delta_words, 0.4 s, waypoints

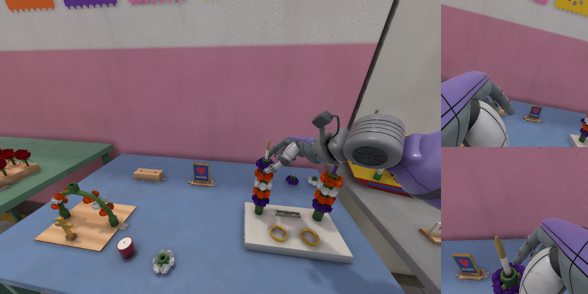R 130 230 374, -69 71 17, 22 -2 97, 34, tips 15 13 124, 15 79 126, 7 45 65, -10 42 58. L -386 89 61, 74 62 25, 15 21 -97, 42, tips 15 -8 124, 15 -86 125, 7 -44 74, -10 -41 66. Base. Head -6 26. Camera 448, 0 43 90, 100 0 0

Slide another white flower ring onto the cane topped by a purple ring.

R right 4 up 1 near 1 open 9t500494500i500507500m500499508r500498507 L right 0 open 1t500500500i500500500m500500499r500500500 B500500500 E500500
